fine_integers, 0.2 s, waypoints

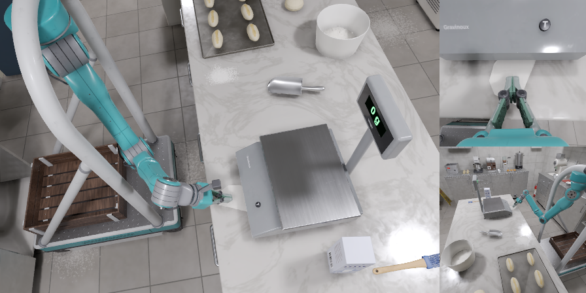R 712 -437 922, 70 3 -71, 4 -100 0, 0. Camera 737 -788 1930, -2 48 -88, 98 -15 -10
71228,-43719,92208,-28878,-562,-11855,0

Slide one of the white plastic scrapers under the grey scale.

71270,-43885,92375,-28948,-503,-11731,0
